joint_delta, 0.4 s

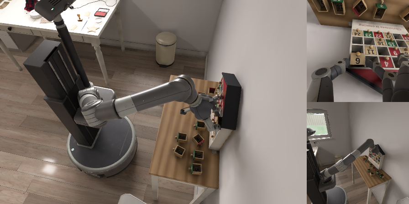R joints 55 52 98 66 -89 82 -98, 797 -102 267, 66 9 -74, -10 99 3, 44, tips 0 -36 176, 30 114 165, 0 32 178, -30 114 165. Torso joints 463. Base. Camera 627 -616 1050, -14 56 -81, 97 24 -1

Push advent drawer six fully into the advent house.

R500500500500500500500507t500497500i500508494m500504500r500508493
